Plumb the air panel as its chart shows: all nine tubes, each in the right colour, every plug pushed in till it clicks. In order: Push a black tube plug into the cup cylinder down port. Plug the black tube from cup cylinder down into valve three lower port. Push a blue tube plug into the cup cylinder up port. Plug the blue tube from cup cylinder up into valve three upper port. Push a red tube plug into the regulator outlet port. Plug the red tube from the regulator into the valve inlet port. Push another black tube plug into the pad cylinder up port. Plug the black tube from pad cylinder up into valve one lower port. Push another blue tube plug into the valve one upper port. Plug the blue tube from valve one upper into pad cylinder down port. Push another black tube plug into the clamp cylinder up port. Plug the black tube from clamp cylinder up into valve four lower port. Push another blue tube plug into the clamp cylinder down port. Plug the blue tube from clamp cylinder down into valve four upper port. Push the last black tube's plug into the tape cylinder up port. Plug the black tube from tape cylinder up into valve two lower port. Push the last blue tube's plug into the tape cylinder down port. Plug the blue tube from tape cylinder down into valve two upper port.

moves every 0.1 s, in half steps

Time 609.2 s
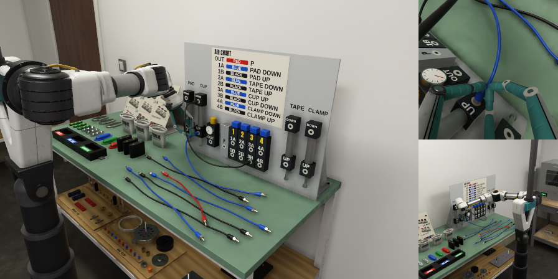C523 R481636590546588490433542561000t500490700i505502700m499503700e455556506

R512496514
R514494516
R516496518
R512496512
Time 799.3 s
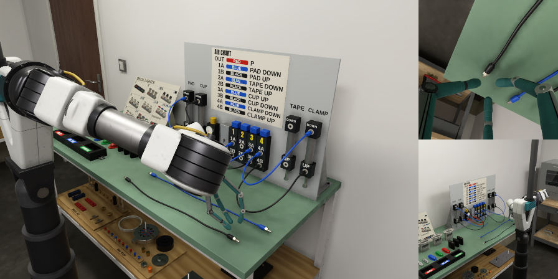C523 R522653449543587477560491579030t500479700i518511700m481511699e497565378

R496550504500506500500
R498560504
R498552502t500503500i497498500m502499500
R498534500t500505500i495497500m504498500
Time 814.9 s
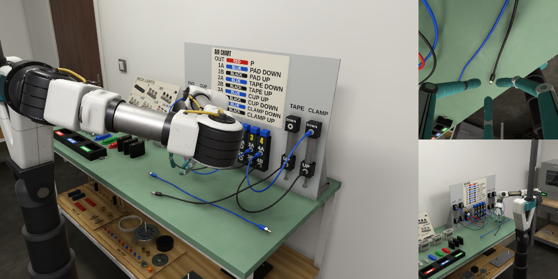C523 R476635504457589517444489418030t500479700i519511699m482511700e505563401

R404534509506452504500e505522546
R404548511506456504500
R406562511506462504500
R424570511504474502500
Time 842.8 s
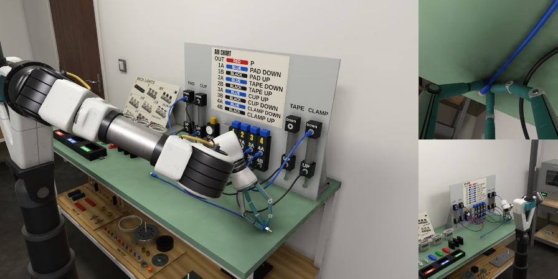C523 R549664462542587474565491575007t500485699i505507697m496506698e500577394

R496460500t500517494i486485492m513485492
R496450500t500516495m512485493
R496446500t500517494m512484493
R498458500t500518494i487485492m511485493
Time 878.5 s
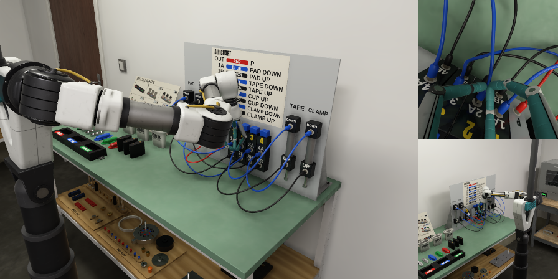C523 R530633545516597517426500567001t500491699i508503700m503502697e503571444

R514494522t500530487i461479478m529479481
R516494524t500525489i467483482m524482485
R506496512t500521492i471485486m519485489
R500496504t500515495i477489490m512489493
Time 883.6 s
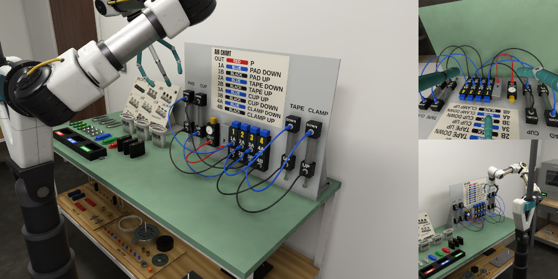C523 R465558524540591509478500597110t500438700i553531699m447531699e489494444

hold
hold
hold
hold
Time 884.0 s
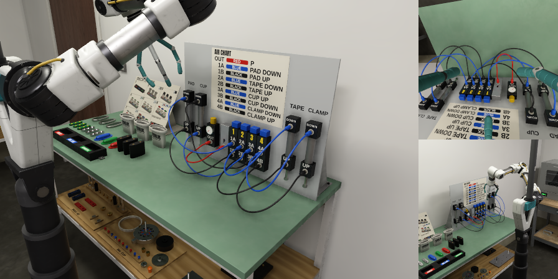C523 R465558524540591509478500597110t500438700i553531699m447531699e489494444

done
